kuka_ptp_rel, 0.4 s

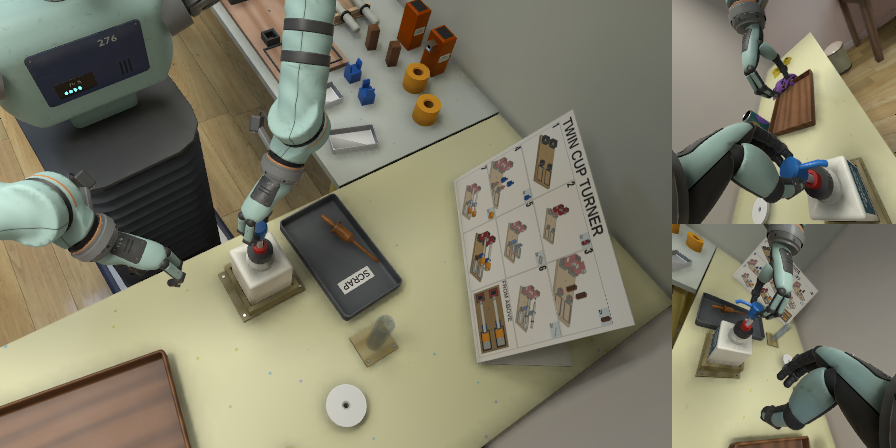R joints 110 68 -91 118 -109 53 -158, 483 -86 247, 0 1 -100, 72 70 0, 36, tips 12 15 105, 18 64 105, 4 64 106. L joints 146 49 -147 109 -159 -22 -70, 490 87 229, 0 0 -100, -40 91 0, 23, tips 13 -21 104, 18 -57 105, 3 -57 105. Torso joints 218. Base. Camera 842 -105 973, -33 36 -87, 59 80 10

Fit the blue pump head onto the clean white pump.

R: PTP_REL {A1 0.05, A2 -0.01, A3 0.02, A4 0.18, A5 -0.17, A6 0.05, A7 0.25}
R: GRIP(36.9)
L: PTP_REL {A1 -0.29, A2 -0.14, A3 0.10, A4 -0.40, A5 0.04, A6 -0.13, A7 -0.03}
L: GRIP(8.0)
